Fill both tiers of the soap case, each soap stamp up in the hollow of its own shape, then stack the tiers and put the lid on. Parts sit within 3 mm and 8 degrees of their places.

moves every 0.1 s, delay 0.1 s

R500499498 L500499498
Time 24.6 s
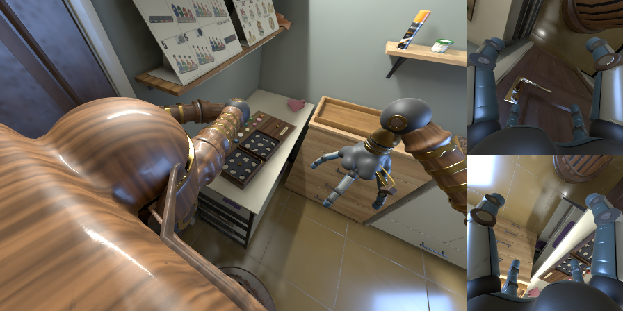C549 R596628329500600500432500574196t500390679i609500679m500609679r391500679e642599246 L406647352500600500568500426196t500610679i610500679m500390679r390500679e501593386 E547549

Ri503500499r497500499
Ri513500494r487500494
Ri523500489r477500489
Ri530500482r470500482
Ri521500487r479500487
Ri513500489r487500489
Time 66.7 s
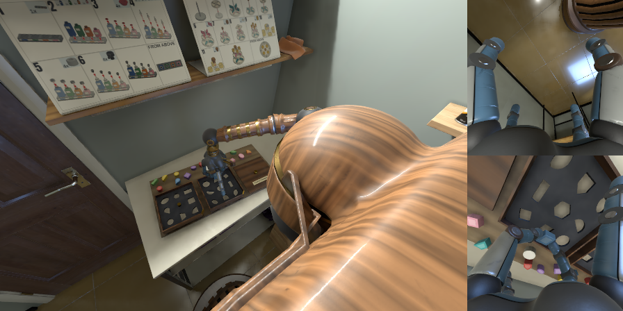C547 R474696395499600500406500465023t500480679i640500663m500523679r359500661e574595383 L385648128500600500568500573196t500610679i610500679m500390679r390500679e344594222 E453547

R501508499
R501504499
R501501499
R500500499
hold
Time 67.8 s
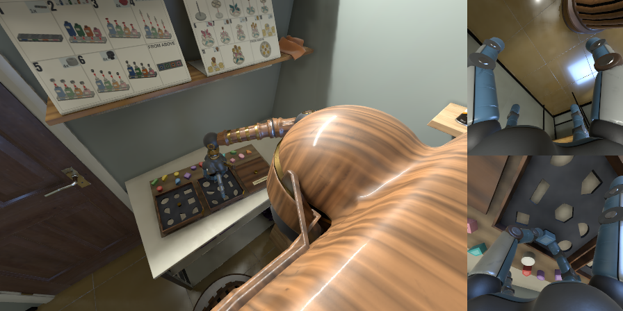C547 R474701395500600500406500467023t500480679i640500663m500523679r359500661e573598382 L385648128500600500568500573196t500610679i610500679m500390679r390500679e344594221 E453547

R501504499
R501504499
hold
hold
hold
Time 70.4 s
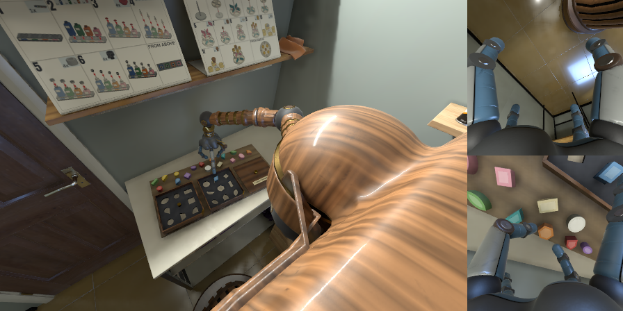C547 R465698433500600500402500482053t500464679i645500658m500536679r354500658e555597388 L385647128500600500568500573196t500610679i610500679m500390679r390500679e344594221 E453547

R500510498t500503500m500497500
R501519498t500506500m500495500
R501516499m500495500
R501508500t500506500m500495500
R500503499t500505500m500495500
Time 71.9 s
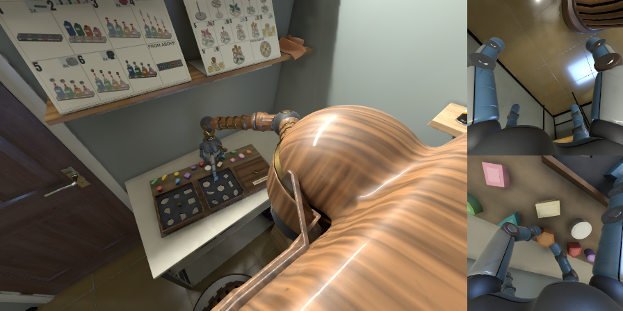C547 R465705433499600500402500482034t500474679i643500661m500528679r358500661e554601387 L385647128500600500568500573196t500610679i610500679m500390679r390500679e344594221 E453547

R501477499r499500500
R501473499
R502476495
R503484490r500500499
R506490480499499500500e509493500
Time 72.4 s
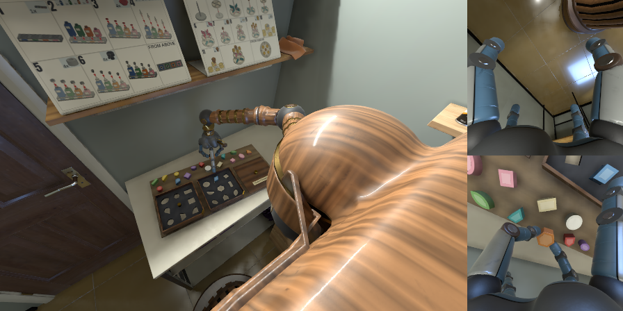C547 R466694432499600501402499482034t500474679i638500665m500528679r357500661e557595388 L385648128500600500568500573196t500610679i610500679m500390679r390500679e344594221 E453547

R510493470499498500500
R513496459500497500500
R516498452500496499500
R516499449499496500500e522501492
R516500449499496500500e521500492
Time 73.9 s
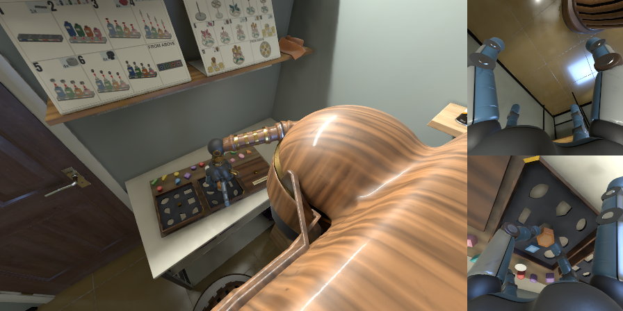C547 R481698381500600500405500469034t500474679i638500665m500528679r362500664e582598378 L385648128500600500568500573196t500610679i610500679m500390679r390500679e344594221 E453547

R501504499
R500501499
R500500500
hold
hold
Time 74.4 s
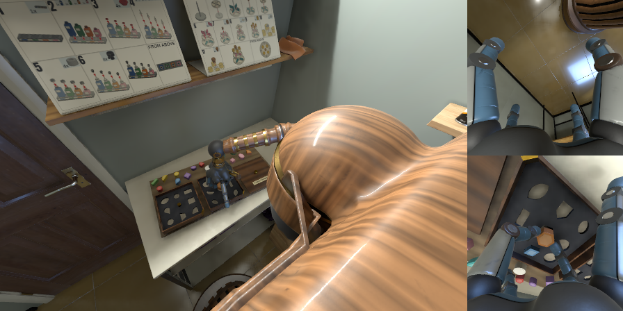C547 R481700381500600500405500469034t500474679i638500665m500528679r362500664e582599378 L385648128500600500568500573196t500610679i610500679m500390679r390500679e344594221 E453547

hold
R501501498
R501504498500501500500
R501505499
R501505500
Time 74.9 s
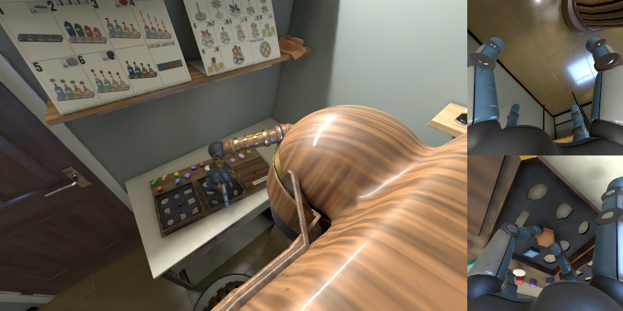C547 R481702381500600500405500470034t500474679i638500665m500528679r362500664e582600378 L385648128500600500568500573196t500610679i610500679m500390679r390500679e344594221 E453547

R500504499
R500504499
hold
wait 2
Ri505500496m500499500r496500496
R501500499t500501500i502500499r498500499
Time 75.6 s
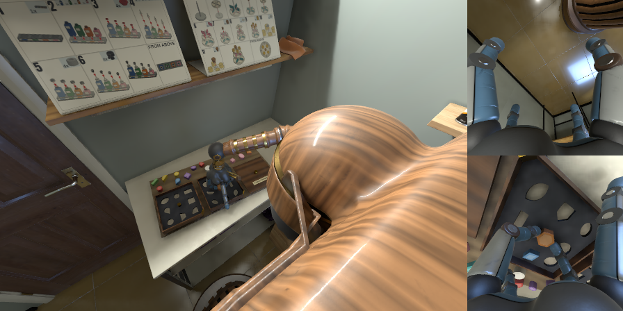C547 R481704381500600500405500470034t500474679i638500665m500528679r362500664e581601377 L385648128500600500568500573196t500610679i610500679m500390679r390500679e344594221 E453547

R501499499500499500500t500499500i499500500m500501500r499500500
R501496499t500498500i498500501
R501486499t500497500i498500502m500502500e499490504
R501478500500501500500t500497500i498500502m500503500
R500480502500504500500t500494500i502500499m500505500r497500497
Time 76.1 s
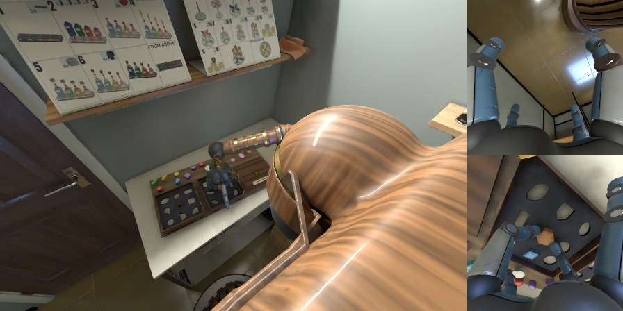C547 R482701381500600500405500469038t500472679i638500664m500529679r362500665e581599378 L385648128500600500568500573196t500610679i610500679m500390679r390500679e344594221 E453547

R500487505500509500500t500496500i506500495m500503500r494500495
R500492511500519500500i507500494r495500496
R501494518501529500500i506500495r492500493
R501496525501539500500e499513496
R501497529501546500500i502500498
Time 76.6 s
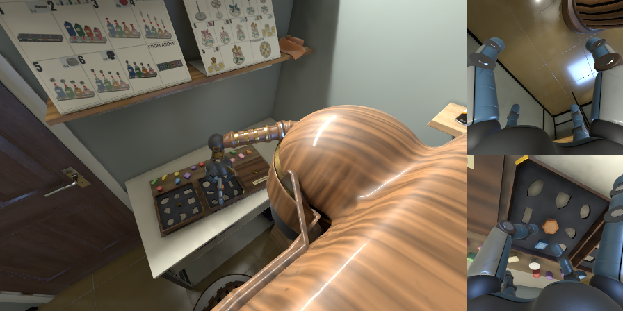C547 R482694386500600500400500498046t500467679i644500660m500533679r358500661e583599377 L385648128500600500568500573196t500610679i610500679m500390679r390500679e344594221 E453547

R501498531501549500500r496500496
R501499531501549500500e494520495
R501499531501549499500i501500499e490517498
R500499530501549499500r496500496e487518498
R500499530501549499500e487517498
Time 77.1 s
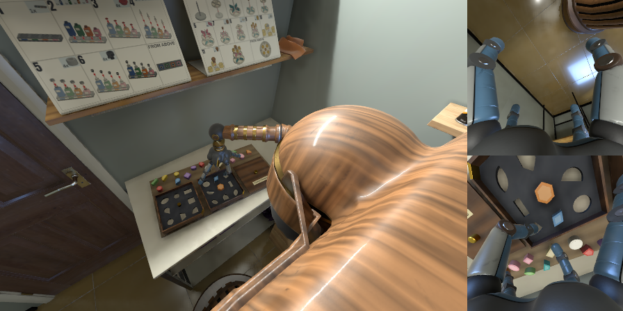C547 R482693404501600500440501580046t500467679i646500658m500533679r357500660e580609374 L385647128500600500568500573196t500610679i610500679m500390679r390500679e344594221 E453547

R501500531501549499500r497500497e486515499
R501500531501549500500e484514500
R501499531501549499500e484512501
R501499530501549499500r497500497e482512502
R500499530501549499500e481511502
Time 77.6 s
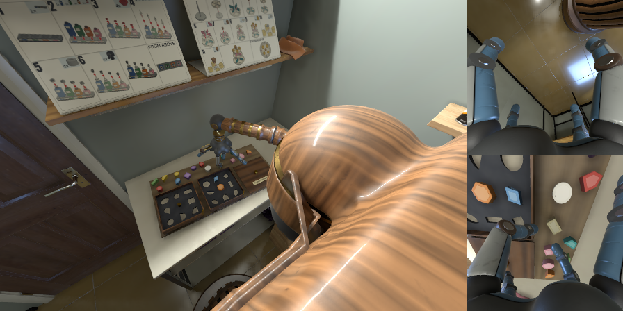C547 R482693421502600498532501595046t500467679i646500658m500533679r358500661e573618374 L385648128500600500568500573196t500610679i610500679m500390679r390500679e344594221 E453547

R500500531501549499500e480509502
R501501530502548499500r497500497e480507502
R501503526502541500500e483506502
R501504520501533500500r497500497e485505502
R501505513501522500500r497500497e489504501
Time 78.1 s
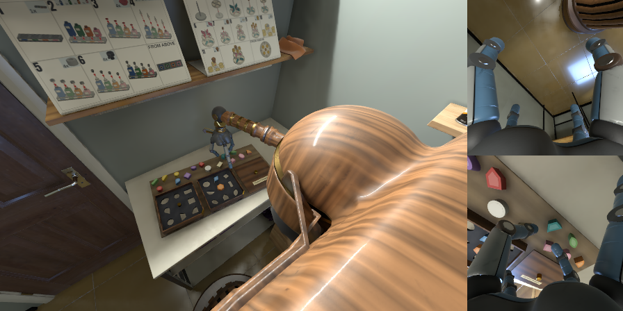C547 R482694438501600496595500531046t500467679i646500658m500533679r360500663e563623375 L385648128500600500568500573196t500610679i610500679m500390679r390500679e344594221 E453547

R500506507502511500500r497500497
R500505502502504500500r497500497
R500504500501501500500
Rr495500496
hold
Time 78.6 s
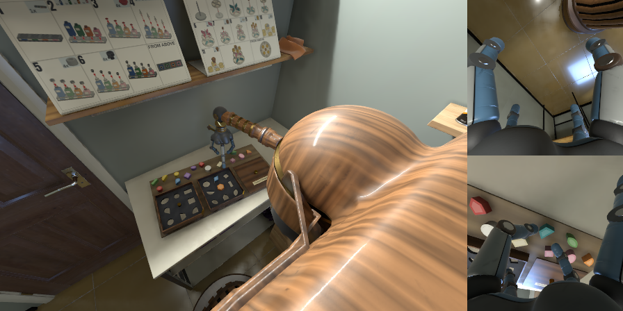C547 R482698442500600496600500509046t500467679i646500658m500533679r363500665e560625374 L385648128500600500568500573196t500610679i610500679m500390679r390500679e344594221 E453547

Rr494500495
Rr495500496
R501500499t500504500m500497500r495500496
R501502499t500506500m500494500
R500505499t500506500
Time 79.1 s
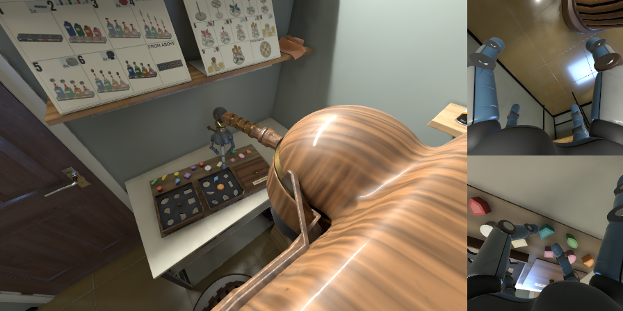C547 R482698442500600496600500509045t500468679i646500658m500532679r356500659e560625374 L385648128500600500568500573196t500610679i610500679m500390679r390500679e344594221 E453547

R500511498t500506500m500494500
R500515498t500506500m500494500
R500512499t500506499m500494499
R501506500t500506499m500494499
R501502499t500506500m500494500
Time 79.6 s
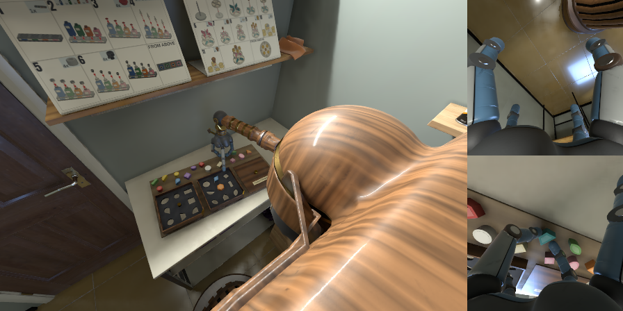C547 R482704442500600496600500509025t500478679i646500658m500523679r356500659e558627373 L385648128500600500568500573196t500610679i610500679m500390679r390500679e344594221 E453547

Rt500501500m499500500
Rt500500499i498500501m500499499r499500499
Ri497500502
Ri497500502r500500499
Ri498500502
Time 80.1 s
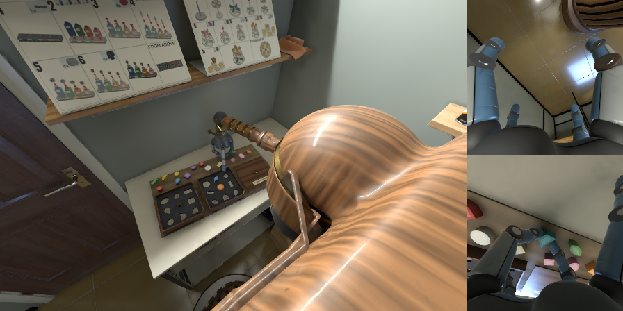C547 R483705442500600496600500509022t500480679i643500659m500521679r357500660e558628373 L385648128500600500568500573196t500610679i610500679m500390679r390500679e344594221 E453547

Rr499500499
hold
R500498499
R500492499
R500484499e501492505
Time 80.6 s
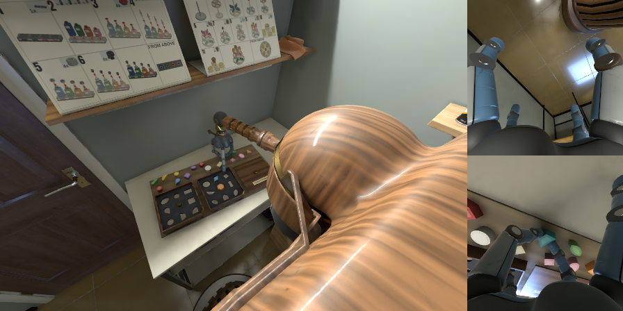C547 R482705442500600496600500509022t500480679i642500661m500521679r360500663e558628373 L385648128500600500568500573196t500610679i610500679m500390679r390500679e344594221 E453547

R501476500e503489507
R501472499500499500500e502489506
R499478495500496500500e501492504
R497487491500491500500e501495503
R493492481499482500500e502497502
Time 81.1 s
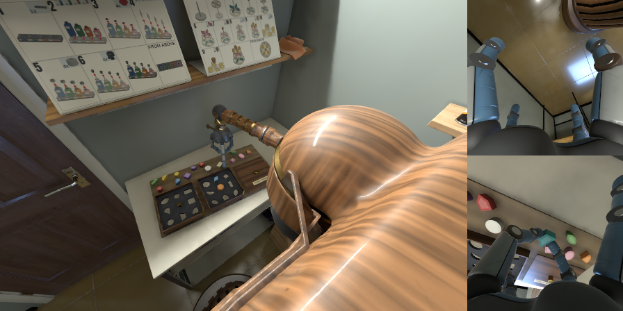C547 R482693441500600497599500514022t500480679i642500661m500521679r360500663e561623375 L385648128500600500568500573196t500610679i610500679m500390679r390500679e344594221 E453547

R487493471499472500500e503496501
R483495461500461500500e503496501
R480496454500454500500e503495502
R479497451499452500500e500494504
R479498452499452499500e497492506
